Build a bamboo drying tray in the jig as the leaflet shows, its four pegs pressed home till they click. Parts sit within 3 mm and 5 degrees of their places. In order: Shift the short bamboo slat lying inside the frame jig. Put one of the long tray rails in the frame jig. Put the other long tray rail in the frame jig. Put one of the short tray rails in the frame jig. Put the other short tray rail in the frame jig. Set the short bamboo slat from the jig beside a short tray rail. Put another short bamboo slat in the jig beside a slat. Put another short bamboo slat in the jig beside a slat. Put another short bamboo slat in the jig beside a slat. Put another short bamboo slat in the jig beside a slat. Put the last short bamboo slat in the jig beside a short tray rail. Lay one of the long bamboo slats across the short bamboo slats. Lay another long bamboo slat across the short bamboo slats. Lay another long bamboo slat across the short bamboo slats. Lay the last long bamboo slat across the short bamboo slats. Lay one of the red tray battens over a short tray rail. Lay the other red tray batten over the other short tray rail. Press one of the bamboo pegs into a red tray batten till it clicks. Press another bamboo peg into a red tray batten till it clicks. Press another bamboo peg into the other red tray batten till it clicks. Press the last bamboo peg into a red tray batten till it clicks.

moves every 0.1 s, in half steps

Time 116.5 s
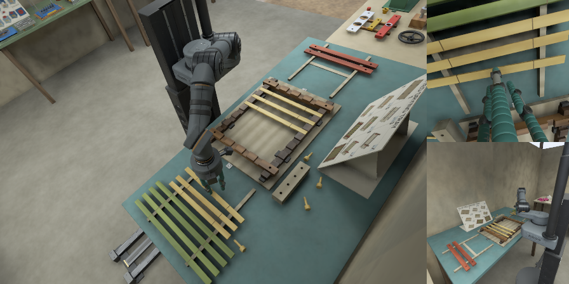C552 R462712358499600498403499525042e474615413

R495494494
R485494485
R483494485
R485496485
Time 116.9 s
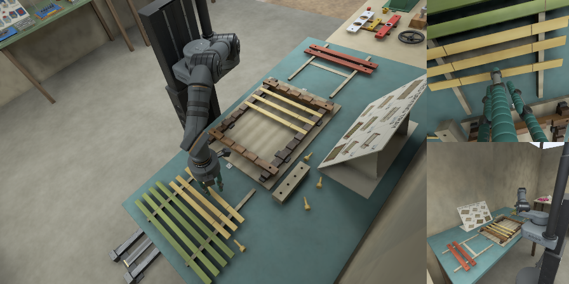C552 R460710356499600499403499525042e472616411

hold
R498498498
R500498500
hold
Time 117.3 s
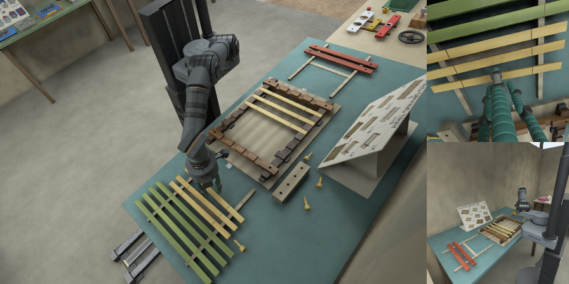C552 R459710355499600499403499525042e471616410

R500502500500502500500
R502504500498506498500
R504506500498508498500
R502514502500506500500
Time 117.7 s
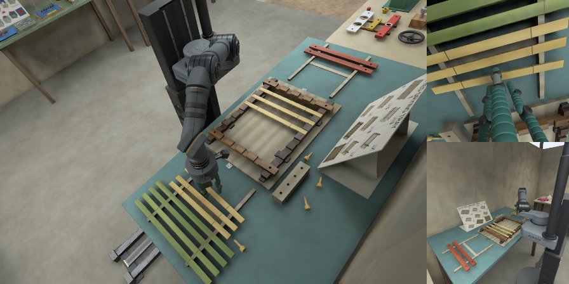C552 R459711355500600499404501528042e471616410

R500518500500504500500
R500514500
hold
hold
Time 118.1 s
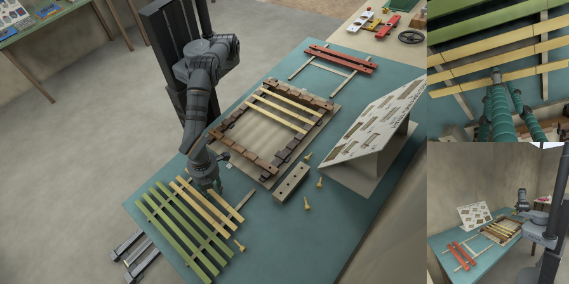C552 R459714355500600499405501530042e471618410

hold
R500500500500500500478
hold
hold
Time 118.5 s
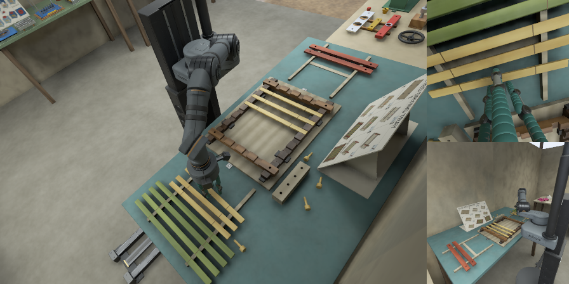C552 R459714356500600499405501530034e471618410

hold
hold
hold
hold
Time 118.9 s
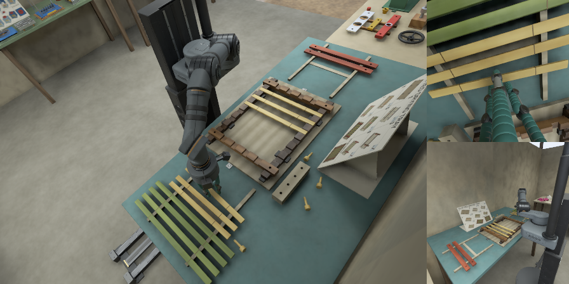C552 R459714356500600499405501530030e471618410

hold
R500498500
R500486500
R500474500
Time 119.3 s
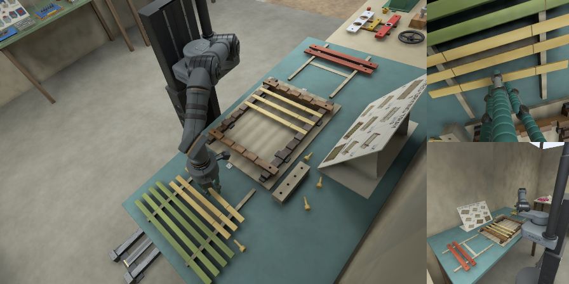C552 R460712355500600498405501530030e471617410

R503464506
R513460515
R533464541502498500500e527468538
R553470565e541462558
